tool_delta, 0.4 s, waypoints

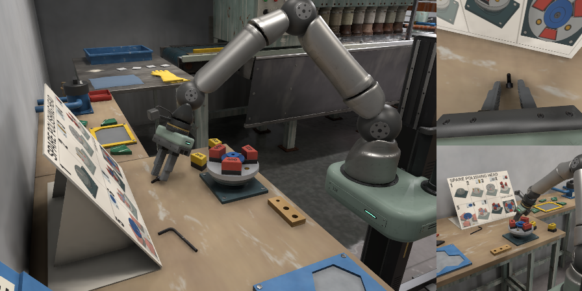R -153 452 814, -36 87 -34, -69 0 73, 30. Base. Camera 471, 0 41 91, 100 -1 0

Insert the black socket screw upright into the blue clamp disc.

R499500502500500500500 B500500500
